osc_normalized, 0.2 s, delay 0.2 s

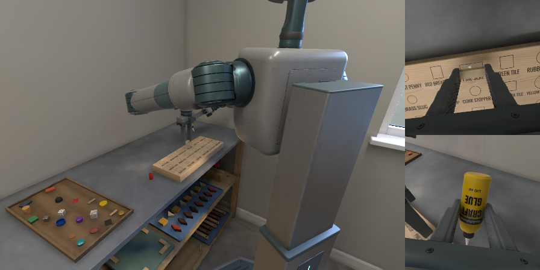R 773 21 155, 20 85 -49, 89 -37 -28, 42. L 641 88 78, 0 0 -100, 52 -85 0, 45. Base. Camera -415 515 614, 82 -41 -40, -44 -90 2

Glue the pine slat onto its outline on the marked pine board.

[0.000, 0.000, 0.000, 0.000, 0.000, 0.000, 0.40, 0.002, 0.000, -0.045, 0.000, 0.000, 0.000, 0.37, 0.000, 0.000, 0.000]
